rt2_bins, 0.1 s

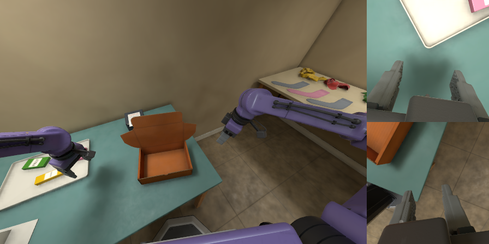R 427 -217 203, 7 25 -97, 76 -64 -11, 40. L 409 413 115, 3 19 -98, 94 -33 -4, 69. Base. Camera 130 -9 637, 68 -8 -72, -12 -99 0

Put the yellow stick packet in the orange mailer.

0 128 129 128 128 128 128 147 132 152 126 133 126 152 68 128 128 128
